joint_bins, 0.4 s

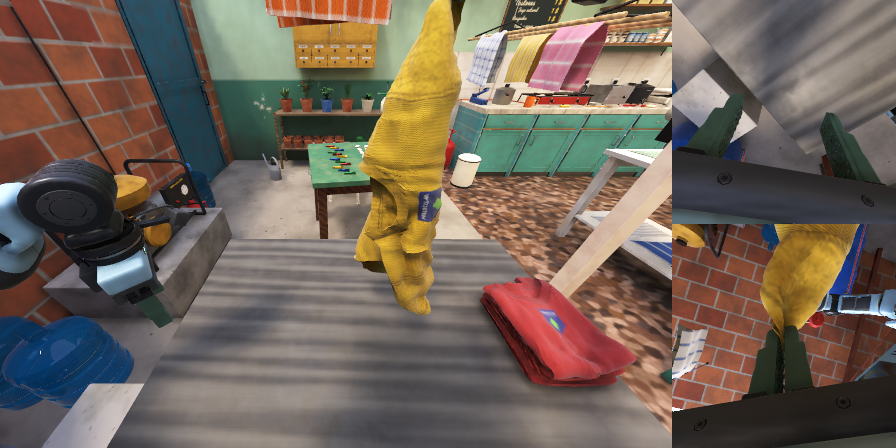R joints 145 32 -67 60 139 -89 112, 526 -125 594, 0 86 -50, -85 -26 -45, 4. L joints 116 63 -76 118 95 -101 6, 440 306 193, 0 0 -100, -76 -65 0, 70. Torso joints 390. Base. Head 0 36. Camera 207 0 529, 81 0 -59, 0 -100 0

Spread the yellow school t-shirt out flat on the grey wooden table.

131 128 122 126 132 128 171 14 128 128 128 128 128 128 128 163 128 128 128 128 128 128
